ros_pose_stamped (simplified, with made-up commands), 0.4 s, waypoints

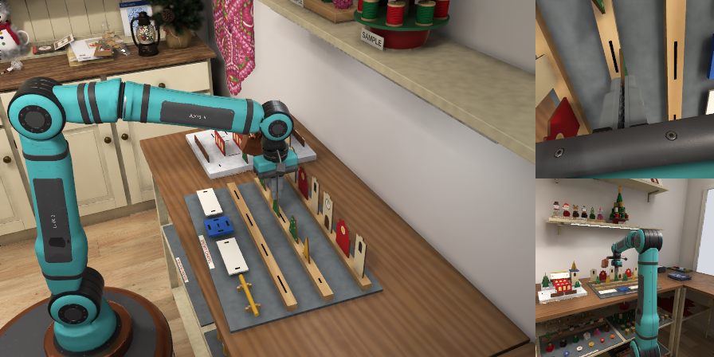R 576 -292 105, 0 0 -100, -96 29 0, 3. Base. Camera -140 -1181 893, 51 66 -54, 78 -62 -2
pose: {position: {x: 0.5763, y: -0.2920, z: 0.1055}, orientation: {x: -0.595, y: 0.803, z: 0.001, w: 0.002}}
gripper: {position: 0.0028}
base: {forward: 0.0000, left: 0.0000, turn_left: 0.000}

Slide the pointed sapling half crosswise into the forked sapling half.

pose: {position: {x: 0.5295, y: -0.1932, z: 0.1273}, orientation: {x: -0.734, y: 0.679, z: 0.002, w: 0.000}}
gripper: {position: 0.0000}
base: {forward: -0.0002, left: -0.0001, turn_left: 0.000}
